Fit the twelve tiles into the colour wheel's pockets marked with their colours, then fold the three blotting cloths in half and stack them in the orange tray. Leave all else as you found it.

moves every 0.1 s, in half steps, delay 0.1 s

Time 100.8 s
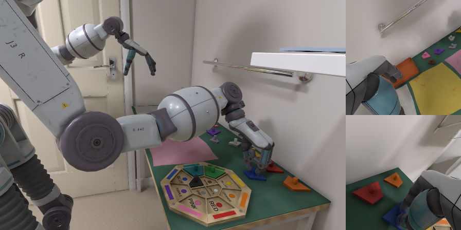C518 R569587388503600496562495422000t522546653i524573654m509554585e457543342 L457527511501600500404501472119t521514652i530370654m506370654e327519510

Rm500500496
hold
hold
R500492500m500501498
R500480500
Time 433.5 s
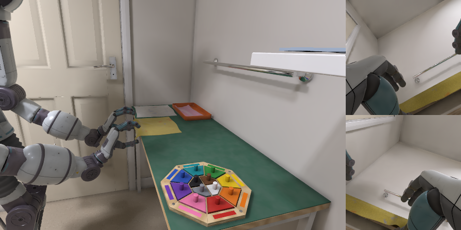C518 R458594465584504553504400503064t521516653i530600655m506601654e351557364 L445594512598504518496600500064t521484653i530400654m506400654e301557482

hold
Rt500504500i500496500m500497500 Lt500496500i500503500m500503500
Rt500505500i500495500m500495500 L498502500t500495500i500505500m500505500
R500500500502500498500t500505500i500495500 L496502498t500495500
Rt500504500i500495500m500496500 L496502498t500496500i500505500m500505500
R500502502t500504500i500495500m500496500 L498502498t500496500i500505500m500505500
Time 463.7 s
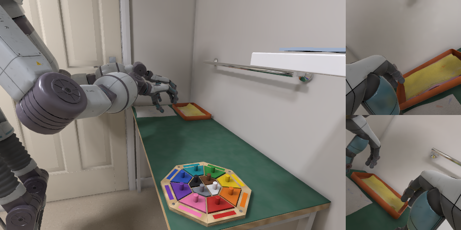C518 R494568504540586532568449552063t521516653i530600654m506600654e428531360 L494569564529595511412531465091t521497653i530386654m506386655e344544522

R451508442506492494500e464506426 L490508477496502506500t501511499i500490500m500489500
R451510442506494494500e462502429 L488506477496504506500t500509499i500491499m500491500
R452508444506494494500 L490506477497504508500m500494500
R450508444506492494500 L490506479499502508500
R448514444507492491500 L490510477497502508500
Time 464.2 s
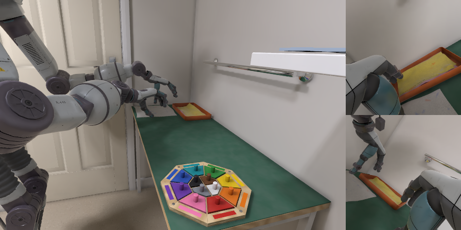C518 R481569489544581539561442554063t521516653i530600654m506600654e418533341 L491570558523597509409525467119t521514652i530371654m506371655e344545521

R446516446511494489500e429514439 L488508477497502508500
R444520450515496487500e410524447 L490504477498504506500
R442524452517498483500e398528456 L490504477498504506500
R441528456517498483500e397524464 L490508479496502506500
R445526458517498483500e425508466 L491504481496502506500
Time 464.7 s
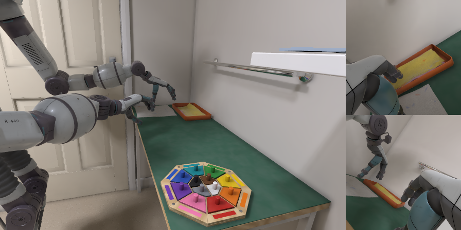C518 R466573475550572549551430550063t521516653i530600654m506600654e398537325 L488573551517598506407518469119t521514652i530370654m506370655e343546520

R447530458519498483500e455496465 L491508481499502508500
R445534456519498481500e475490468 L490516479499502508500
R447532460520498478500e486492477 L493516481496502506500
R455534467520502478500 L493514483496502506500
R464542477520506478500 L491520483496502506500
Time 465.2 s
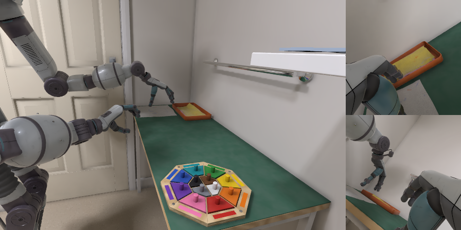C518 R452579465560553560537415538064t521516653i530600654m506600654e386536316 L485575546511599504405512470119t521514652i530370654m506370655e343546519

R481542491520510476500 L493520485498502506500
R494542500518512477500 L493520486498502506500
R498544504518514479500 L493524488498502506500
R500544504518516479500 L493524488498500504500
R498544504516516479500 L493524488498500504500
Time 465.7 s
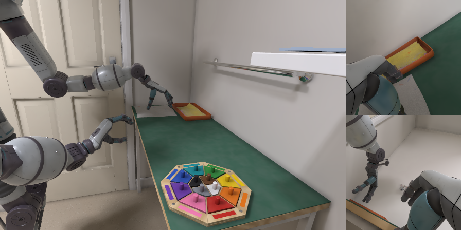C518 R447589461573528562521404519064t521516653i530600654m506600654e383543326 L483581542506600502404506471119t521514652i530370654m506370655e342547517

R500540504515516481500 L493522488498502504500
R500536504515514483500 L495520492498502504500
R502528504511512485500 L496516494
R500520502507508491500 L498510494500500502500
R500510500504504496500 L498506496
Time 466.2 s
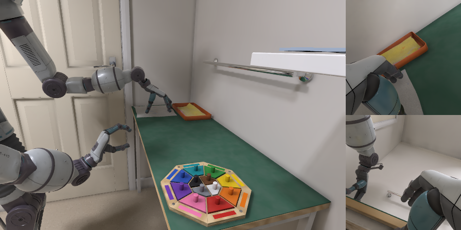C518 R447598462583506555505400503064t521516653i530600654m506600654e379551346 L481586539502600500404502472119t521514652i530370654m506370655e342547516

R500504500 L500502498
hold
hold
hold
L502504502
L504510502
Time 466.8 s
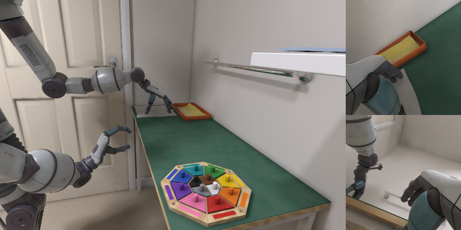C518 R447599462584503554503400502064t521516653i530600654m506600654e379552349 L481587539502600501404502472119t521514652i530370654m506370655e342548516

L506514502498500500500
L506516502
L506514502
L502512500
hold
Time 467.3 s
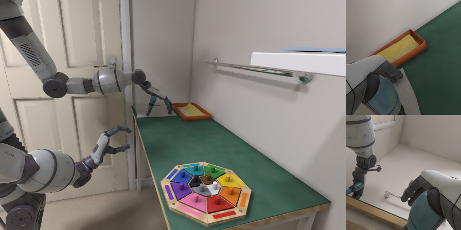C518 R447599462584503554503400502064t521516653i530600654m506600654e379552349 L482590539502600500404502472119t521514652i530370654m506371655e343547516

hold
Lm500498500
Lt501500500m500497500
L500508500
hold
Lm500496500
hold
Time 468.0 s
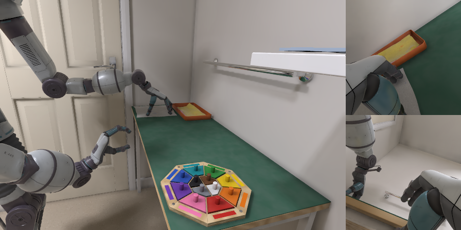C518 R447599462584503554503400502064t521516653i530600654m506600654e379552349 L482590539503600501404503472119t521513652i530370654m506371654e343547515

Lt501501500
hold
Lt501501499m500495500
hold
L498508500500500502500t501501499
L498510500500500500500t500500501m501494500
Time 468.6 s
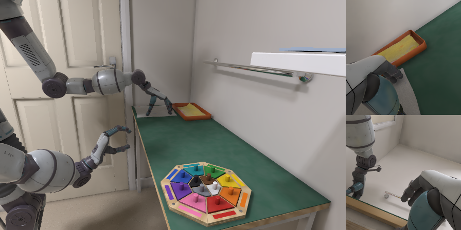C518 R447599462584503554503400502064t521516653i530600654m506600654e379552349 L482590539503600501404503472119t522515651i530370654m506371655e343548515

Lm501497500
L498508498500500500500t500499501m500501500
L497510492t500498501m500502500
L499510484t500497501m500503500
L500510474
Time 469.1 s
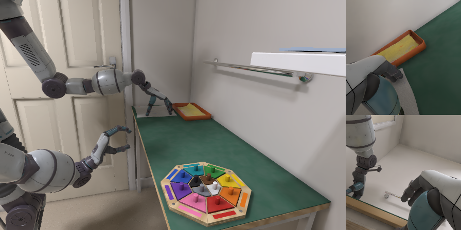C518 R447599462584503554503400502064t521516653i530600654m506600654e379552349 L482590539503600501404503472119t519515651i530370654m506367654e342548515

L501510464t504497501m500503500
L501510460t507497501
L501508460t508498501m501503501
L503508460t509498501m501503501
L503508460t510499501
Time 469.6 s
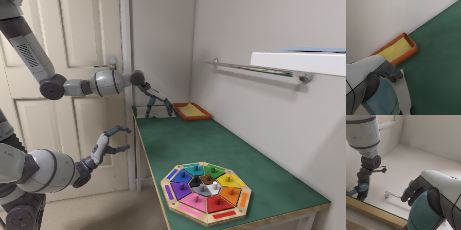C518 R447599462584503554503400502064t521516653i530600654m506600654e379552349 L482590531503600501404503472119t517513651i530370654m505369654e342549511

L503510460t510499501
L501510460
L501510460t509499501m502502500
L501510466t509499501
L500510474t509499501
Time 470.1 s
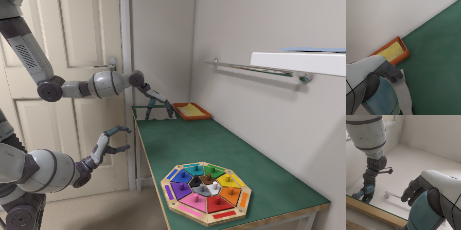C518 R447599462584503554503400502064t521516653i530600654m506600654e379552349 L483590522503600501404503473119t520514651i530370654m506370654e342550506

L501510482
Lt509498501
L499510492m501501501
hold
hold
hold
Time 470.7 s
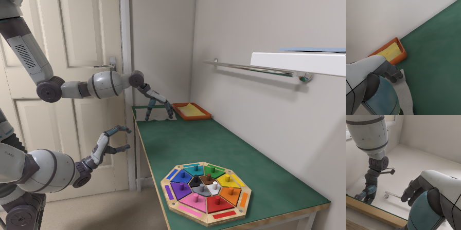C518 R447599462584503554503400502064t521516653i530600654m506600654e379552349 L483590520503600501404503473119t522514652i530370654m506370655e343551504

hold
L499510490
L501510484498498498500t508497501m500501500
L500510476498496498500
L502510468
L501510462500496498500
L501510462500494498500t507497500
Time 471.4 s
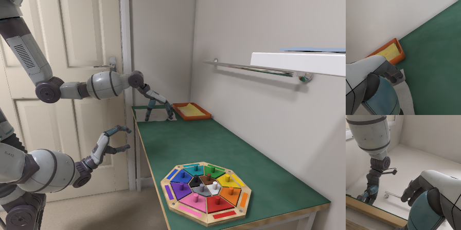C518 R447599462584503554503400502064t521516653i530600654m506600654e379552349 L483590516503600501404503471119t522513652i530370654m506370654e343551502

L501510462500494498500
L501510462500494498500
L499508464m501501500
L499510462500496498500t508498500
L501510464500494498500t505499500
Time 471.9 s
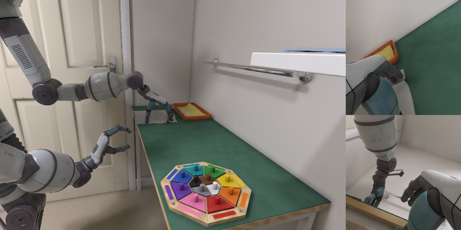C518 R447599462584503554503400502064t521516653i530600654m506600654e379552349 L484590508503600501405503469119t523510652i530370654m506370654e343553496

L501510464t505499500m501500500
L501510462500496498500t504500500
L501510462500494498500t503499500
L500510470t505500500m500500501
L500510480
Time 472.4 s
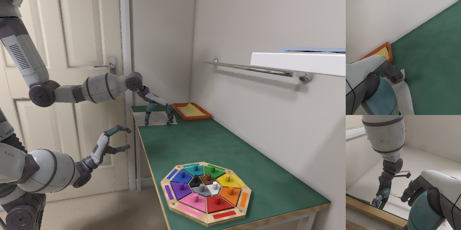C518 R447599462584503554503400502064t521516653i530600654m506600654e379552349 L484590500503600501406503466118t519508652i530370654m506370654e343553489

L499510488
Lt507500501
hold
Lm501502500
hold
hold
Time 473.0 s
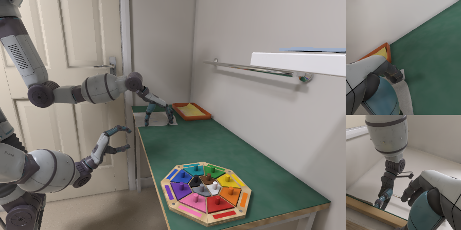C518 R447599462584503554503400502064t521516653i530600654m506600654e379552349 L484589498503600501406503465117t519508652i530370654m506369655e344554488

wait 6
L497510492m500502500
L497510488
L494510478
L494510468500496498500
L491510463
L491510463500496498500
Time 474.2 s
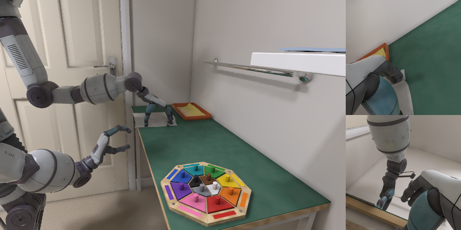C518 R447599462584503554503400502064t521516653i530600654m506600654e379552349 L484589494503600501406503465116t519507652i530370654m506370654e343554486

L491510461500496498500
L493510460500496498500m501500500
L495510462500496498500m501500500
L499510462500496498500m500499500
L501510460500496498500
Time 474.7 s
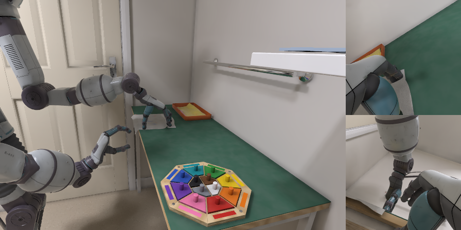C518 R447599462584503554503400502064t521516653i530600654m506600654e379552349 L482589486503600501407503463116t519506652i530370654m506370654e342555479

L503510460500496498500
L503510462m500501500
L505510462500496498500
L507510463
L509508463
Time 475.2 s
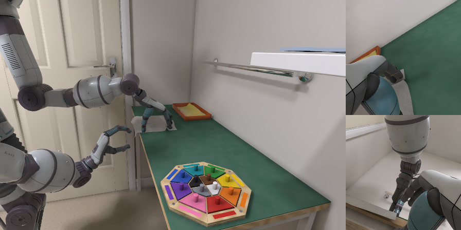C518 R447599462584503554503400502064t521516653i530600654m506600654e379552349 L483589477503600501408503462118t519508652i530370654m505369654e343554473

L509508461
L509508461500496498500m501502501
L506508467
L504508478m502502501
L501510486
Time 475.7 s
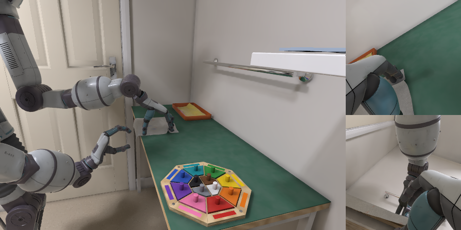C518 R447599462584503554503400502064t521516653i530600654m506600654e379552349 L485589469503600501408503460119t520509652i530370654m505370654e345554467

hold
L500510496
hold
hold
hold
hold
Lm501501500
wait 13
L500508496e498502532
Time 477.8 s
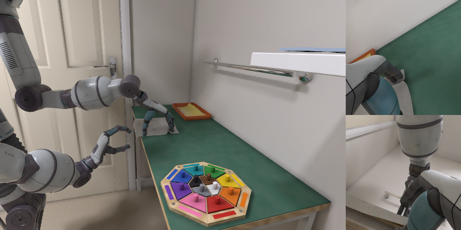C518 R447599462584503554503400502064t521516653i530600654m506600654e379552349 L486589468503600501408503460118t520509652i530370654m506370654e345553466

Lm500501501e503502566
Le506498582
L500508498e510494581
Le512492579
L500508498e516488579
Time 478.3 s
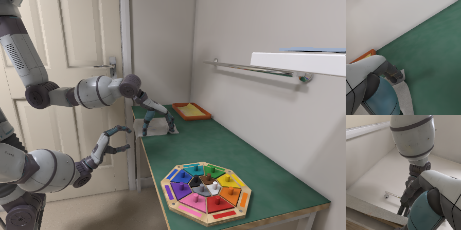C518 R447599462584503554503400502064t521516653i530600654m506600654e379552349 L486589467503600502408504460118t520509652i530370654m506370655e347553482

Le518484577
Lm500500499e522480575
L502506498e524478572
Lm499499499e525474568
Lm500499500e525472566
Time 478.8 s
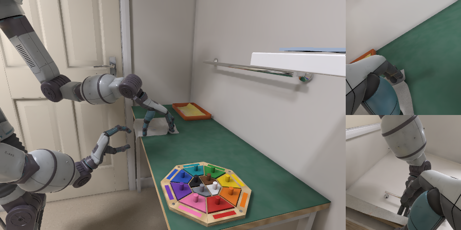C518 R447599462584503554503400502064t521516653i530600654m506600654e379552349 L486590467503600502408503460119t521509652i530370654m506371654e353548502

Le527468564
Le529466562
Lt501490503i499502500m500502500e528466556
L500498500t500488502i499505501m500506500
R502502500 L498488500t499485501i500508501m500509500
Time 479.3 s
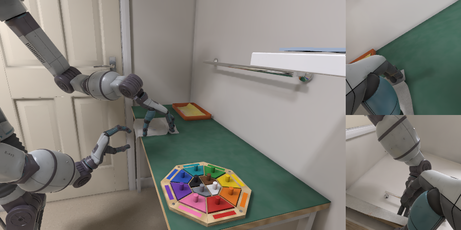C518 R447599462584503554503400502064t521516653i530600654m506600654e379552349 L486590467503600501408503460118t522509652i530371654m506370654e361539519

L494472504502500494500t499500500i500506499m500511500e491494519
L487456513503504488500i500504498m500511500
R500502500 L476460528507508481500m500511500
L467472535508512475500i500504499m500511500
R500502500 L463474539510514471500i500507500m500511500
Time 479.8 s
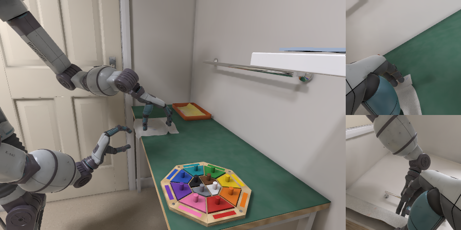C518 R448599462584503554503400502064t521516653i530600654m506600654e379552349 L483582470511599503408512463099t521504653i529384655m506386654e357538526

R502500500 L463474539510514471500i500510500m500510500
R502502498 L461478539510514471500i500511500m500505500e424486562
R502502498 L459482539508514471500t500498500i501500500m499500500
R502502500500502500500 L451490540508512469500t500487501i500504500m500503499
R502500500 L439500537508508467500t500499500i500502500m500501500
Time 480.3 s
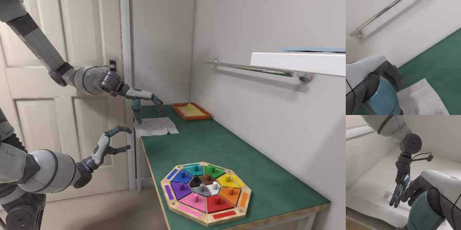C518 R448600462584503554503400502064t521516653i530600654m506600654e380552349 L475575481537592509411538477088t521505653i530396655m506398654e338535542

L428510536507506465500t500499500i500505500m500502501e387500521
R502500498 L426514534507504465500t500499499i500503500m500501501e389498512
R498500502 L502496500500500498500t500493500m500501500
Lt500490500
L500500498t500489500
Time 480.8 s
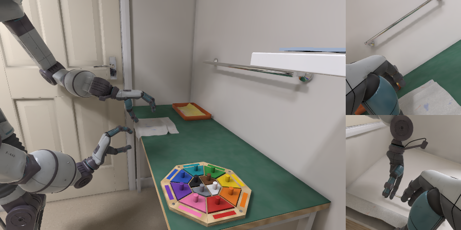C518 R449599462584503553503400502064t521516653i530600654m506600654e380552350 L467574485551585510417552481077t521497653i530399655m506400655e324535545

Lt500497500i500503500m500501500
L500498500t501489499i500509499m500504499
Lt501480498i500515498m500507498
L500500500t499500500i500497500m500498500e484516477
Lt499504500m500496501e466534454
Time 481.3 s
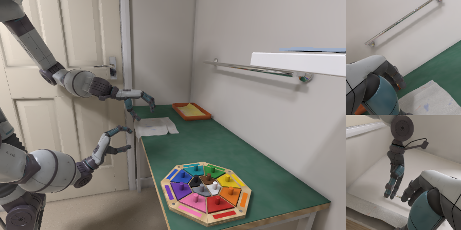C518 R449599462585503553503400502064t521516653i530600654m506600654e379552350 L467574485552585510417552482054t522480653i530408654m506404653e324535545

Lt499507500e459542439
L498502498500500500500t500502500e459540435
Le461538431
Le464536428
Le466534426
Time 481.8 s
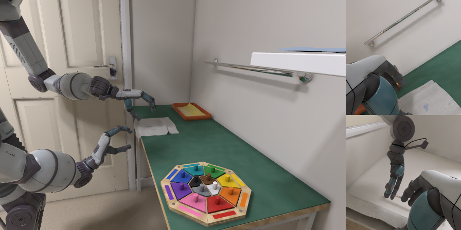C518 R449599462584503553503400502064t521516653i530600654m506600654e379552350 L467574485551585510417552482064t521484653i530400654m506400654e315544530

Le470530424
Le472528420
L498502500e477524430
Le487514459
hold
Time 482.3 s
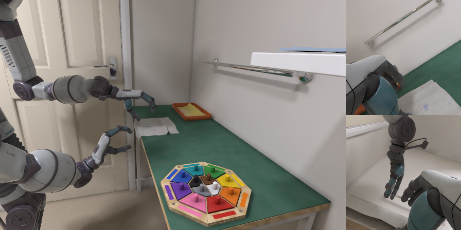C518 R449599462584503553503400502064t521516653i530600654m506600654e379552350 L467574485551585510417552481064t521484653i530400654m506400654e307552512

hold
hold
hold
L500500500
L501500508e498500498
L502500524500502502500e493500492
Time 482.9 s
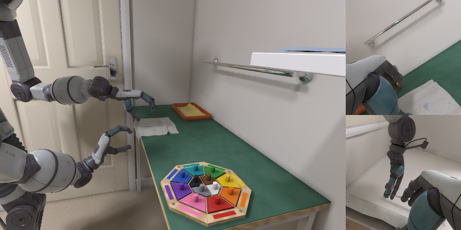C518 R449599462585503553503400502064t521516653i530600654m506600654e379552350 L467574485551585510417552481064t521484653i530400654m506400654e307553510

L499498542e487502487
L497496560498504500500e481504483
L494496577e476504480
L491488591500504496500e476504476
L485484597503502492500e474504474
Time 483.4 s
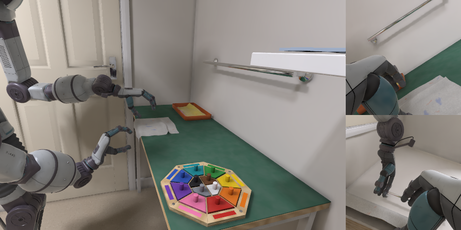C518 R448600462584503553503400502064t521516653i530600654m506600654e379552350 L467573497551586508416551483064t521484653i530400654m506400654e303553507

L479488598503498492500e472504472
L477484592503496492500e476502474
L480482576503496492500e482502477
L484494549504496494500e487502483
L492498525e493502488
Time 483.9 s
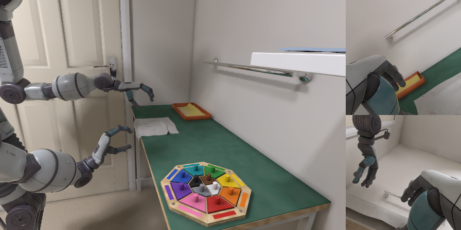C518 R449599462584503553503400502064t521516653i530600654m506600654e379552350 L462569522556582510420557484064t521484653i530400654m506400654e297553501

L499496508e499502492
Le502502494
hold
hold
hold
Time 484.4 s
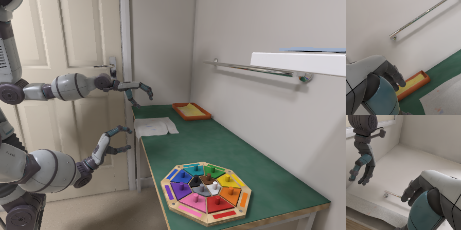C518 R449600462585503553503400502064t521516653i530600654m506600654e379552350 L461569525557581512421559484064t521484653i530400654m506400654e296554500

L492504495502502494500
L483508489503502488500
L468516480504502480500
L458518473504502472500
L452524470506504467500
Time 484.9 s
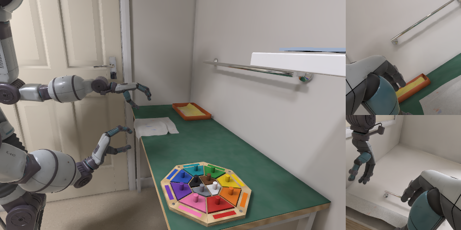C518 R449600462584503553503400502064t521516653i530600654m506600654e379552350 L458570523564576512426565486064t521484653i530400654m506400654e290553498

L454524471506504467500
L456524471506504467500
L456524471506504469500
L464520477504502476500
L477512484503502484500
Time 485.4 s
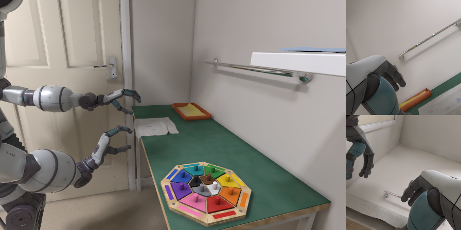C518 R449599462584503553503400502064t521516653i530600654m506600654e379552350 L447575515583554513447584492064t521484653i530400654m506400654e276550491

L489506491501502492500
L498504498
hold
hold
hold
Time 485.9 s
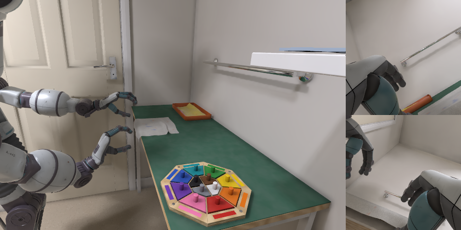C518 R449599462585503553503400502064t521516653i530600654m506600654e379552350 L444576513587547513454588493064t521484653i530400654m506400654e274550490

hold
hold
L500498500
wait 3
L498506498500500496500
R502500500 L494512496501498492500
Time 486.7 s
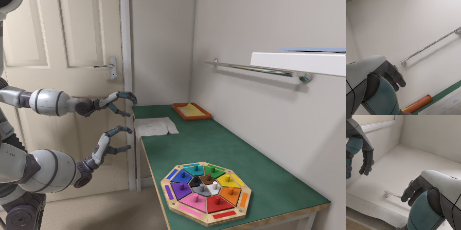C518 R449599462585503553503400502064t521516653i530600654m506600654e379552350 L444576513587547513454588493064t521484653i530400654m506400654e274550490

R502502500 L485524491503498486500
R504502500 L479536488504498480500
R504502502 L477548486504498474500
R506500502 L479556486504498470500
R506502502 L485564489506496469500
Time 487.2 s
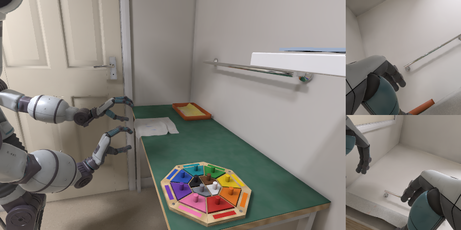C518 R449600462585503553503400502064t521516653i530600654m506600654e380552350 L440582510593533515468595495064t521484653i530400654m506400654e276551486

R508504499 L494570494506496471500
R506502500 L500564496504498474500
R504502500 L502554498502498480500
R502502500 L502538498503498486500
L502524500501500492500
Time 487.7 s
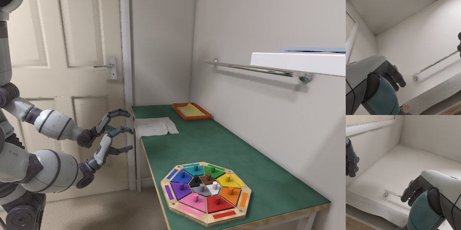C518 R451600462585503553503400502064t521516653i530600654m506600654e380552351 L438597508598507518493600498064t521484653i530400654m506400654e293556484

L500512500
R500500500 L500504500500500500500
hold
hold
hold
hold
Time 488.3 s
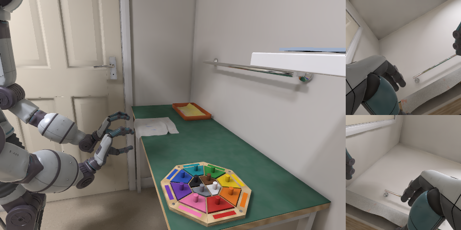C518 R451600462585503553503400502064t521516653i530600654m506600654e381552351 L438600508598503518497600499064t521484653i530400654m506400654e298556484

hold
L500502502
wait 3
R504500502 L504500500
R506500502 L508500499
R512500503 L514498501
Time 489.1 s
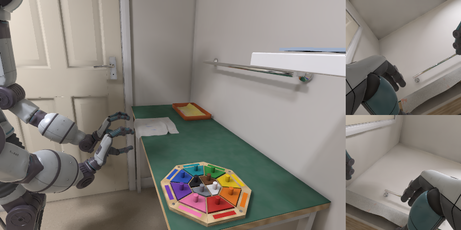C518 R451601462585503553503400502064t521516653i530600654m506600654e381552351 L438601508598503518497600499064t521484653i530400654m506400654e299556484

R518500505 L518500503
R522500504 L520500504
R522500504 L518500505
R520500504 L518500505
R521498506 L520500502
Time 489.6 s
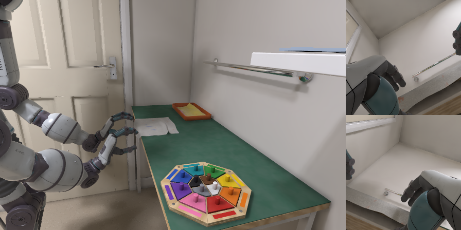C518 R456601463584503553503400502064t521516653i530600654m506600654e383552353 L443601509598503518497600499064t521484653i530400654m506400654e303557485

R521500506 L522500502
R520500504 L520500502
R520500504 L520498504
R520500504 L520498504
R518494505 L516494505
